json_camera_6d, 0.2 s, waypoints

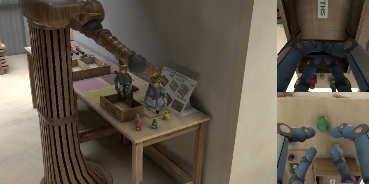R 117 122 2416, -1 92 39, -98 -9 19, 50, tips 0 -35 179, 35 0 179, 0 35 179, -35 0 179. L -116 17 2638, -1 92 39, 20 -38 90, 6, tips 0 13 177, 12 1 177, -1 -13 178, -13 -1 178. Base. Camera 2045, 1 -92 -39
{"right": {"position": [0.117, 0.122, 2.416], "rotation": [-0.211, 0.376, -0.902, -0.978, -0.089, 0.191], "gripper": 0.050, "thumb": [0.000, -0.035, 0.179], "index": [0.035, 0.000, 0.179], "middle": [0.000, 0.035, 0.179], "ring": [-0.035, 0.000, 0.179]}, "left": {"position": [-0.116, 0.017, 2.638], "rotation": [-0.979, -0.089, 0.183, 0.203, -0.378, 0.903], "gripper": 0.006, "thumb": [0.000, 0.013, 0.177], "index": [0.012, 0.001, 0.177], "middle": [-0.001, -0.013, 0.178], "ring": [-0.013, -0.001, 0.178]}, "base": [0.000, 0.000, 0.000]}

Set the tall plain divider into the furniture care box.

{"right": {"position": [0.117, 0.122, 2.416], "rotation": [-0.211, 0.376, -0.902, -0.978, -0.089, 0.191], "gripper": 0.051, "thumb": [0.000, -0.035, 0.179], "index": [0.035, 0.000, 0.179], "middle": [0.000, 0.035, 0.179], "ring": [-0.035, 0.000, 0.179]}, "left": {"position": [-0.117, 0.022, 2.640], "rotation": [-0.979, -0.088, 0.183, 0.203, -0.378, 0.903], "gripper": 0.000, "thumb": [-0.003, -0.002, 0.168], "index": [-0.004, -0.011, 0.167], "middle": [0.010, 0.006, 0.166], "ring": [0.007, 0.011, 0.165]}, "base": [0.000, 0.000, 0.000]}
